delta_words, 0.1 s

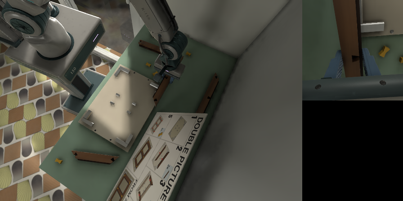R 68 619 322, 0 100 0, -88 0 48, 33. Base. Camera 1522, -1 94 33, 100 1 0

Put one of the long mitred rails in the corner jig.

R left 48 near 35 tipaway 0 close 33 B500500500
